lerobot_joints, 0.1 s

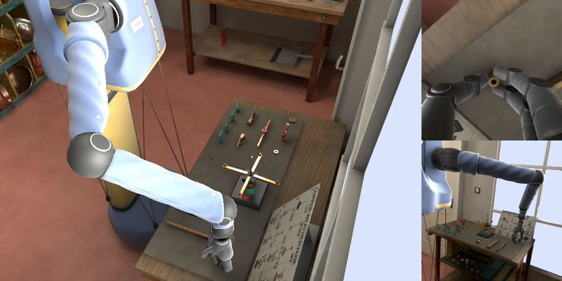R joints 84 63 -123 87 -53 2 -23, 659 -605 40, -4 5 -100, -73 68 6, 5, tips 0 -16 176, 15 12 178, -15 11 178. Torso joints 908. Base. Camera 887 -1278 1413, -24 65 -72, 95 32 -3
{"j1.pos": 84.3, "j2.pos": 62.9, "j3.pos": -122.8, "j4.pos": 87.0, "j5.pos": -53.2, "j6.pos": 2.2, "j7.pos": -22.6, "grip.pos": 3, "thumb_x.pos": 0.0, "thumb_y.pos": -16.2, "thumb_z.pos": 176.2, "index_x.pos": 15.2, "index_y.pos": 12.1, "index_z.pos": 178.0, "middle_x.pos": -15.2, "middle_y.pos": 11.1, "middle_z.pos": 177.9, "t1.pos": 908.1, "forward.pos": 0.0, "left.pos": 0.0, "turn_left.pos": 0.0}

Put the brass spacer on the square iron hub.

{"j1.pos": 84.8, "j2.pos": 63.2, "j3.pos": -122.7, "j4.pos": 87.4, "j5.pos": -53.7, "j6.pos": 2.2, "j7.pos": -22.5, "grip.pos": 0, "thumb_x.pos": 0.0, "thumb_y.pos": -11.8, "thumb_z.pos": 174.7, "index_x.pos": 15.2, "index_y.pos": 8.5, "index_z.pos": 176.6, "middle_x.pos": -15.2, "middle_y.pos": 8.4, "middle_z.pos": 176.7, "t1.pos": 908.3, "forward.pos": 0.0, "left.pos": 0.0, "turn_left.pos": 0.0}
